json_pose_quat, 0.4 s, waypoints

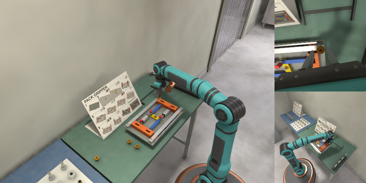R 636 -179 121, 0 0 -100, 13 -99 0, 40. Base. Camera -21 850 1130, 50 -59 -63, -77 -63 -2
{"arm": {"position": [0.636, -0.179, 0.121], "rotation": [0.001, -0.998, -0.065, 0.000], "gripper": 0.040}, "base": [0.000, 0.000, 0.000]}

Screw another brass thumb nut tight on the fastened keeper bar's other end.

{"arm": {"position": [0.617, -0.117, 0.167], "rotation": [0.002, -0.920, -0.391, 0.001]}}
